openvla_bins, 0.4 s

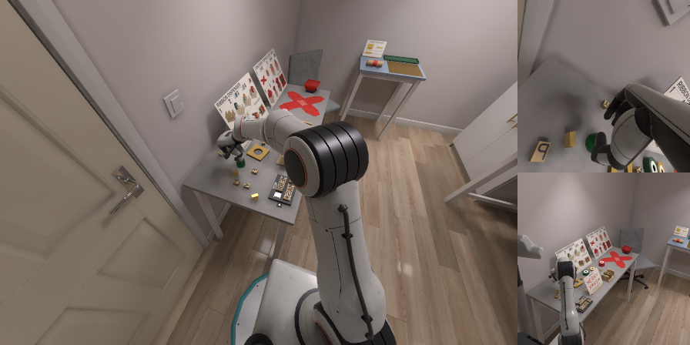R -129 -76 900, 13 52 85, -78 -47 41, 19, tips 24 39 155, 24 95 156, 9 62 105, -14 57 94, -31 55 84. Base. Camera 721, 0 -64 -77

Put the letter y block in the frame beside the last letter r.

79 102 171 129 133 134 35 128 128 128 128 128 128 128 128 128 128 128 128 128 128 128 128 128 128
